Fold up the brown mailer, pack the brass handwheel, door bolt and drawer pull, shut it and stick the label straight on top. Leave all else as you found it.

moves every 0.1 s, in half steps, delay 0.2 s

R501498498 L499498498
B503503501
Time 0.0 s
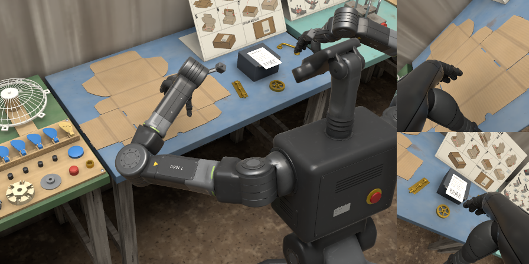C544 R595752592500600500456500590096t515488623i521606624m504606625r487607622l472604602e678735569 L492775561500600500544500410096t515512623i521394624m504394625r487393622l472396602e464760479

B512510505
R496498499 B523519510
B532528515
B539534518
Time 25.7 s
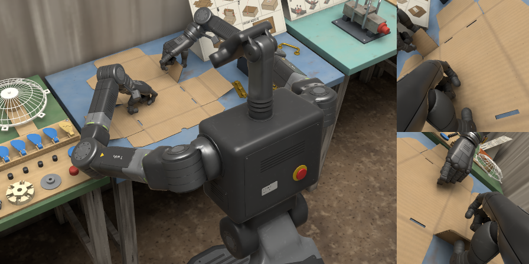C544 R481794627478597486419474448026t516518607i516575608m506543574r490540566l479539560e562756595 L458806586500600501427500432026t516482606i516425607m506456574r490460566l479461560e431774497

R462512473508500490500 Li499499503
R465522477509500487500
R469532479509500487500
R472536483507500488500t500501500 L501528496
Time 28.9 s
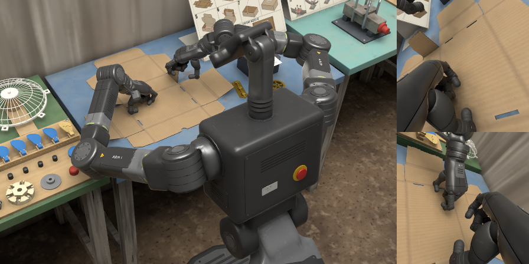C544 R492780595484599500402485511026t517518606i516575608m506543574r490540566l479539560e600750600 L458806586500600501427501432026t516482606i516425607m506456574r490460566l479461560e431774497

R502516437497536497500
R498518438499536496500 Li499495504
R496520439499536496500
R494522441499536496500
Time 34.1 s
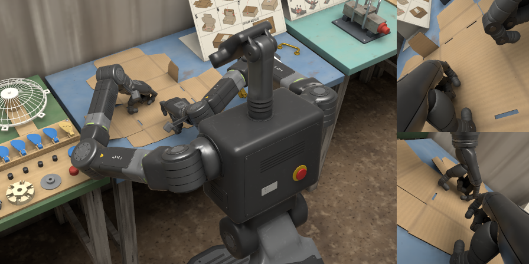C544 R482799562483595526448469580026t516519606i516575608m506543574r490540566l479539560e553757591 L458806587501600502427502432026t516481607i516425608m506456574r490460566l479461560e431774497

R506522492477500485500 Lt501503502
R503520497485500490500e507506502
R501518504
R496512509
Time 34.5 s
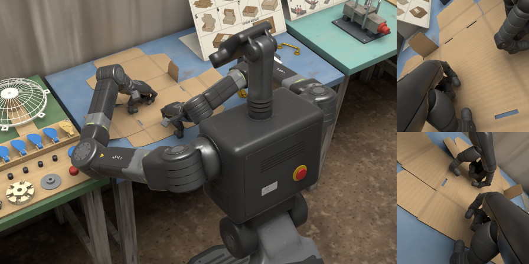C544 R484804559495600507446491584026t516519606i516575608m506543574r490540566l479539560e556761591 L458806587500600502427502432026t516481607i516425608m506456574r490460566l479461560e431774497

R494504510
R493502512 Lt501504502
R493502512
hold
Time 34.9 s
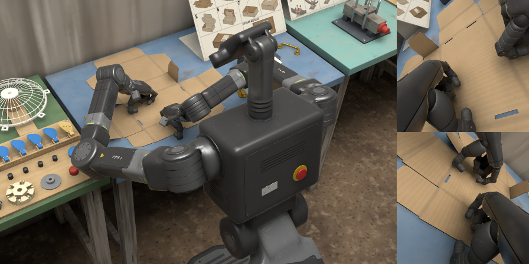C544 R484806560496600506445493583026t516518606i516575607m506543574r490540566l479539560e557761591 L458806587500600502427502432026t516481607i516425608m506456574r490460566l479461560e431774497

R496502509
R498498509507500504500t501502499
R498490507512500507500t501503499 Li499494502
R498484507515502510500
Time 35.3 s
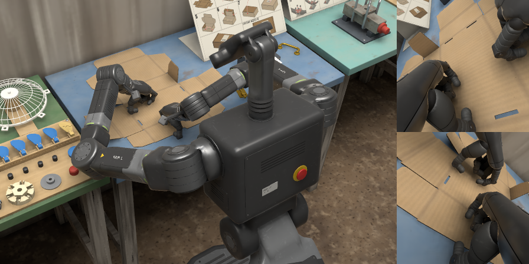C544 R483806561496600505445493583028t516517607i516575608m506543574r490540566l479539560e557761592 L458806587500600502427501432026t516481607i516425608m506456574r490460566l479461560e431774497

R496478507518502514500t500504499
R496474507521500515500t500505498
R494472508521500515500e487480499 Li499495503
R494470510521502515500t500507497
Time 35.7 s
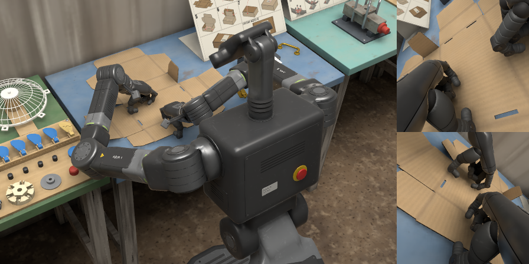C544 R483803561489598517446480582029t517515608i516575608m506543574r490540566l479539560e555760591 L458806586500600502427501432026t516481607i516424607m506456574r490460566l479461560e431774497

R493470512518502514500t500507496 Lt502504502
R493478512513502509500t500508496 Lt502504501
Rt500507496 Lt503504501i500496502
R492496510503502503500t501506497
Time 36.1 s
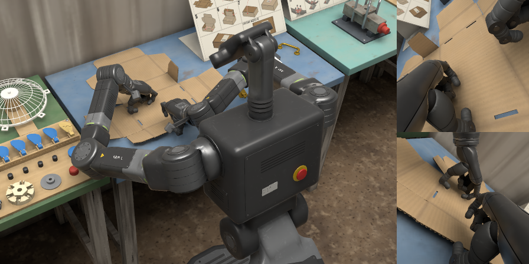C544 R483797562481594529448465578027t517517607i516575608m506543574r490540566l479539560e553757591 L458806587500600502427501432026t515481607i516424608m506456574r490460566l479461560e431774497

hold
Li499497503
Rt501503499
Rt501502499 Lt504504501
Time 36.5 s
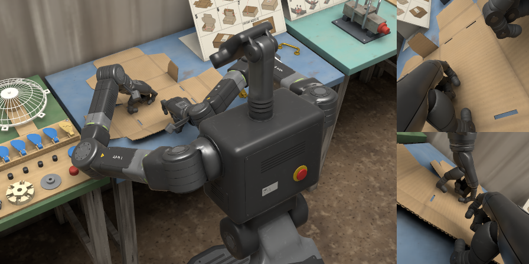C544 R483796562480593531449463578024t516521605i516575608m506543574r490540566l479539560e552756591 L458806587500600502427501432026t515481607i516424607m506456574r490460566l479461560e431774497

R492494515507500504500 Lt504504501
R487484520513500509500
R482476526516502512500t501501500 Lt505504501
R481476530513502511500 Li500497503
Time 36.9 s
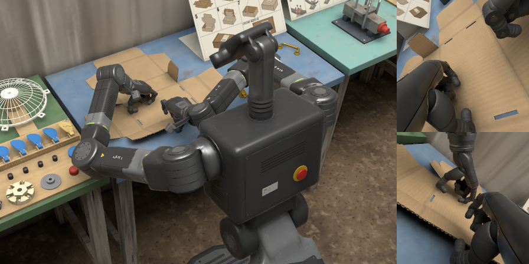C544 R483796562479592532449462577024t517520605i516575608m506543574r490540566l479539560e552756591 L458806587500600502427501432027t515482607i516424608m506456574r490460566l479461560e431774497

R478482535510502508500 Li500497502
R478488539507502504500t501500500e506480507
R477498546502502501500t501499501e515484510
R482508555e525490514 Li500498502
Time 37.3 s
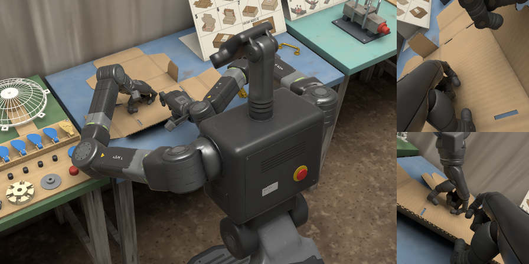C544 R480790566473588540451452573023t516521605i516575608m506543574r490540566l479539560e552753591 L458806587500600502427502432027t515482607i516424608m506456574r490460566l479461560e431774497

R498516567497500497500t501496502 Lt506504500
R517524578494500493500t499493503
R527514582493500498500
R529508577493502498500t498499501e575490525 Li499498502
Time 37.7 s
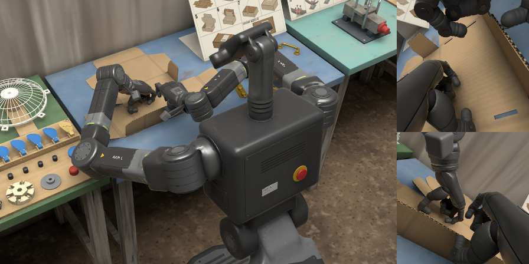C544 R477789575474588540451453573023t518521605i516575608m506543574r490540566l479539560e557749594 L458806587500600502427502432027t516482607i516424608m506456574r490460566l479461560e431774498

R528510571e565490519 Lt505503500
R522514565t497501500e556494514 Lt504502500
R507520550500500500500
R495520535
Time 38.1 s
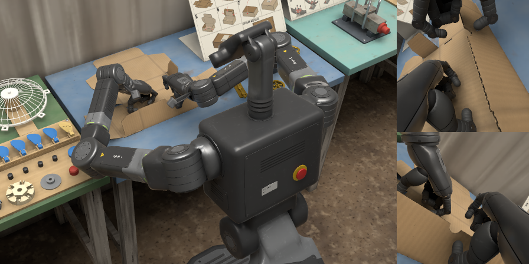C544 R483792590477591535451458576028t518517607i516575608m506543574r490540566l479539560e571748599 L458806587500600502426501432027t516482606i516424607m506456574r490460566l479461560e431774498

R489520522t498501500
R491522519t499501500 Li499499503
hold
R497516513 Lt501500501i500501501
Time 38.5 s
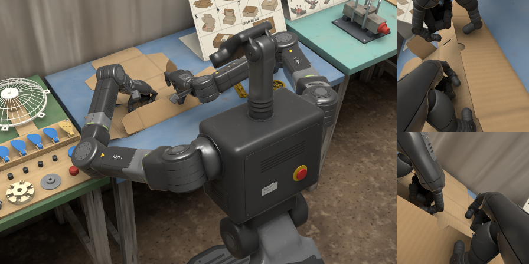C544 R483795597477591535450458576026t515518606i516575608m506543574r490540566l479539560e575749599 L458806587500600502427502432027t517482606i516424607m506456574r490460566l479461560e431774498

Rt501500501 Lt500497500i501504499m500500498r500500498l500500498
Lt500496500i501505499m500500497r500500497l501500497
Rt502499501 Lm500500497r500500497
Lm500500497r500500497l501500497
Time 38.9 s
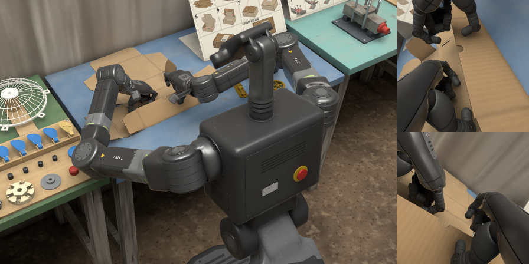C544 R483795597477591535450458576025t514520606i516575608m506543574r490540566l479539560e576749599 L458806586500600502427501432024t515480606i517426607m506456573r490460565l479461559e431775497

Lt502499501i500500501m500500497r500500497
Rt502498502 Lt502500501i500499501m500500497r500499498l500499498
Rt503498502 Lm500500499l500499500
Lt501501501i499498501m500500501r500499501
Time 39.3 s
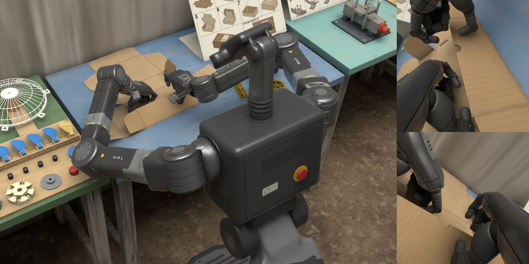C544 R483795597477591535450458576025t515520606i516575608m506543574r490540566l479539560e576749599 L458806586499600501427500432022t515479605i517428606m506456570r490460562l479461556e431774497

R501502502 Lm500500502l500500502
R506490492 Lt501502501m500500502r500500502
R513482480497500497500t503497502 Lm500500502
R521480469492500494500 Lr500500502l500500501
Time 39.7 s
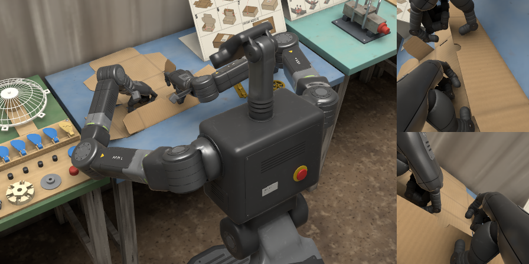C544 R484795597477591535450458576025t516519606i516575608m506543574r490540566l479539560e576749599 L458806586499600501427500432022t515479605i517427606m506456570r490459562l479460556e431774497

R525486464490500492500e502484501 Lm500500502
R527494462487500491500e501486502 L501522498l500501501
R527504462485500490500t500501500e500494500 L501492498
R525512464482498488500t499501499 L502456499
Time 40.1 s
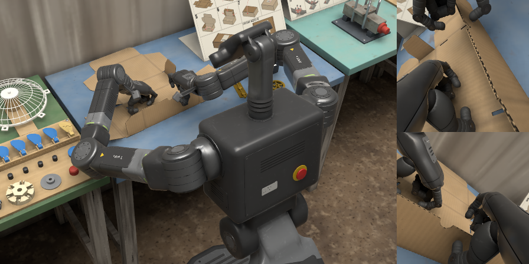C544 R488791590481594529449465578028t518517608i516575608m506543574r490540566l479539560e576747600 L458806586499600501427500432023t516480605i517427606m506456572r490459564l478460558e431774497

R525510464484490488500t498502499 L502420499
R530506465487480489500 L503410497i500499501m500500502r500500502l501500502
R520502476490482492500 L503440495
Lt500501500l500500501
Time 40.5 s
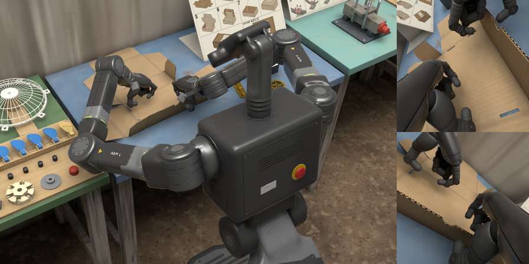C544 R494794582488598517443479579026t517518607i516575608m506543574r490540566l479539560e578746600 L458796586500600500426500432025t516481606i516426607m506456573r490459564l478461558e430771499

L502498499
L500500500r500501500
R501500498
hold
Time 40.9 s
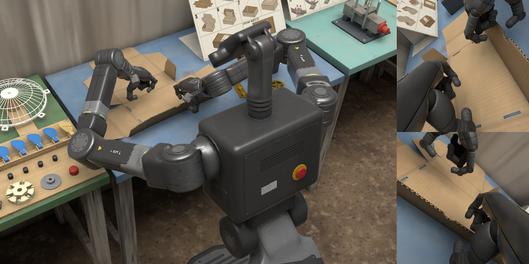C544 R495794580489599513437483576026t516518607i516575608m506543574r490540566l479539560e581746600 L458791586500600500427500432026t516482606i516425608m506456575r490459566l479461560e429768500

Lt500500501i500499501
Lt502504507i500494509m499500509r499500503
Lt503513515i501483516m498489531r499499523l501503511
Lt498523515i502478514m498460546r497476549l500492536
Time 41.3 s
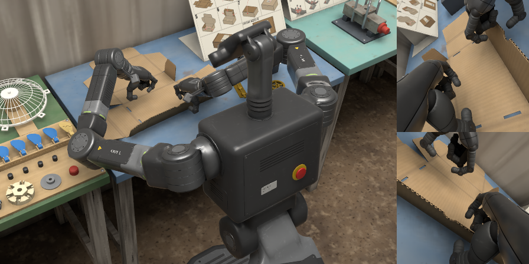C544 R495794580489598513438483576026t516518607i516575608m506543574r490540566l479539560e581746600 L458791586500600500427500432027t516482607i516424609m506456575r490460566l478461560e429768500

Lt499524509i505479506m499448538r498447550l494461547
Lt498515502m500454517r498437527l492439529
Li502495499m500474502r500463505l493447504
Lt499503499m500488499r500483498l499474494
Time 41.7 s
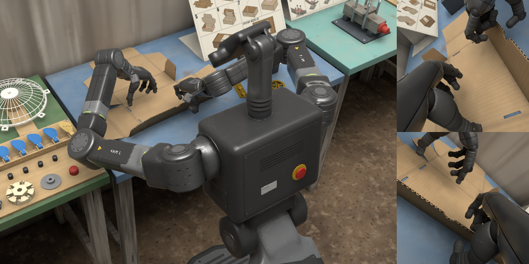C544 R495794580489599513438483576026t516518607i516575608m506543574r490540566l479539560e581746600 L458791586500600500427500432088t516508624i520397625m504412626r487423623l476438607e429768500

Lr500493499l500489495
Lr500495499
hold
hold
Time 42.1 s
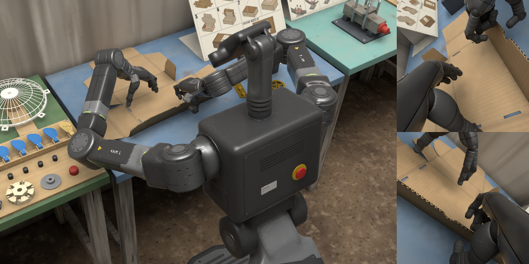C544 R495794580489599513437483576026t516518607i516575608m506543574r490540566l479539560e581746600 L458791586500600500427500432096t515512623i521394624m504394626r487394622l472397603e429768500

hold
Rt500499503i500503505m500500503
Rt502492511i500511513m499501518r500497509l500500502
Rt502482516i502522516m498520540r498510538l501499522
Rt499474512i503523510m498550544r496542553l498520544
Rt498479504i505513503m499558529r497560541l493556540
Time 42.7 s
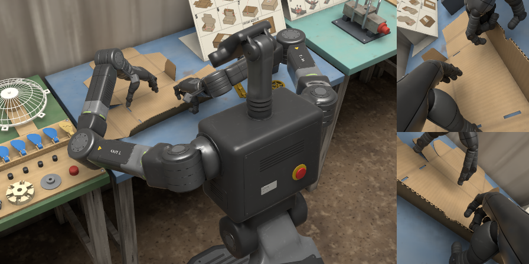C544 R495794580489599513437483576036t518513615i516585619m506543587r490537573l479538562e581746600 L458791586500600500427500432096t515512623i521394624m504394626r487393621l472396602e429768500

Rt498490500i503505500m500534510r499549515l493562517
Rt498496499i502503499m500518500r501529500l496538498
Rr501513498l499516494
hold
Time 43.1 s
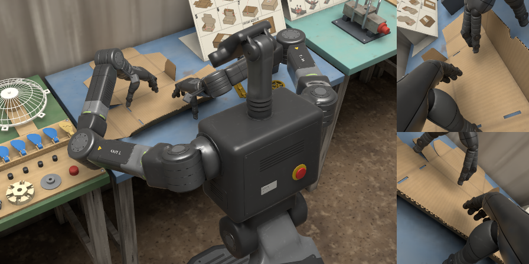C544 R495794580489599513437483576096t516489623i521604625m504600626r487597623l472595607e581746600 L458791586500600500427500432096t515512623i521394624m504394626r487393621l472396602e429768500

Rt500499500
Rr500501500
hold
hold
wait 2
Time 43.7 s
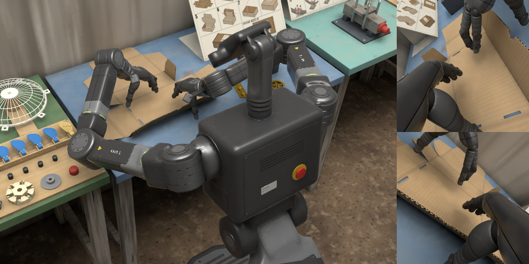C544 R495794580489599513437483576096t515488623i521603625m504606625r488607622l472604602e581746600 L458791586500600500427500432096t515512623i521394624m504394626r487393621l472396602e429768500

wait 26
R502480499501486502500t500505502i500498501m500497500r500497500l500498501 L501480498500486500500t500491502i500508502m500503500r500504500l500502501
R504462499501474502500t500511502i500492501m500491500r500491500l500494503 L503462495500470500500t500486502i500513502m500509500r500509500l501506503
R508454500502468501500t500512501i500490500m500488500r500489500l500492504e549466503 L506454492500464500500t500484501i500515501m500511500r500512500l501508504
R509454502501466502500t500511500i500490499m500488500r500489500 L511458489500464500500t500489500i500510500m500511500r500512500
R509456504501466502500t500509499i500491499m500488500r500489500l501495502 L516462483500464500500t500491500i500509500m500511500r500512500l500506503
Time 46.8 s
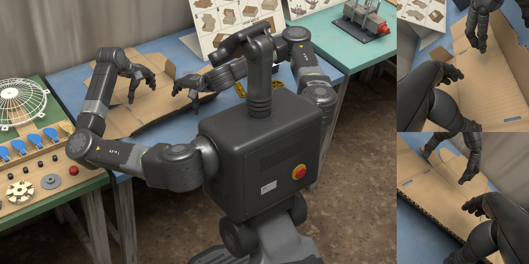C544 R496789580486598512427482566083t515498625i521595626m504598625r488598622l472598605e587742601 L459785585500600500439500421078t515498625i521408626m504402626r487402621l472401605e427766498

R512458505501468502500t500511500i500489500m500488500r500489500l501492503 L521468480500464500500t500489500i500510500m500512500r500512500l500509503
R517460508501468502500t500513500i500487500m500488500r500489500l500488502 L527474476500464500500t500488500i500510500m500512500r500512500l500514503
R520462511501466502500t500512500i500488500m500488500r500488500l500485501 L529478471500462500500t500490500i500510500m500512500r500512500l500515501
R523468515501466502500t500510500i500495500m500495500r500489500l500488500 L533484470500462500500t500491500i500512500m500512500r500512500l500512500e492492492
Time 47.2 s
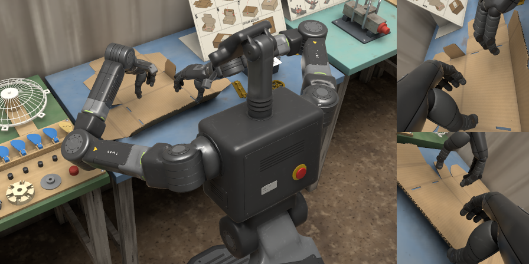C544 R498781581483598509415481549059t515509624i521583625m504584625r488586622l473590608e596738601 L462779582500600500459500409055t515487625i521419626m504415626r487416622l472411609e426764496

R526474518501468502500t500502500i500496500m500495500r500495500l500495500 L531490471500464500500t500491500i500514500m500513500r500512500l500511500
R527484524501468502500t500502500m500496500r500497500l500497500 L531496469498464501500t500490500i500508500m500512500r500511500l500512500
R529492523501466502500t500502500i500497500m500498500 L533500468498464501500t500496499i500505499m500506499r500505500l500505500
R528496517499464504500t501511498i500494499m500497499 L533504468500464500500t500496499m500504499r500503500l500505500
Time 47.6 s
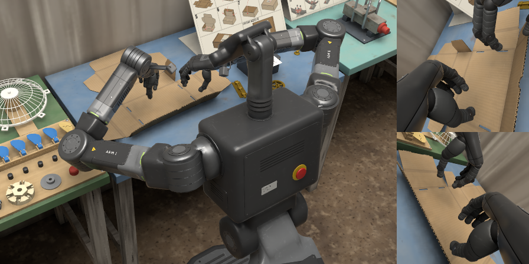C544 R503775585480598505405480524039t515519625i521573625m504574625r488574622l472576609e612735597 L469777575500600500489500401024t515474625i521435626m504433626r487434622l472430609e424763494

R525496514496464509500t500502500i500499500m500499500 L533506468500464500500t500496499i500504499m500501499l500502500
R525496514497466513500t500498500i500502500e543512484 L531508469500464500500t499500500i501500500m500501500
R524498512497466513500m500501500e536514486 L531510469498464499500t500498500i500501500
R524498512497464513500 L529512469498464499500t501491498i500504499m500503500e510492522
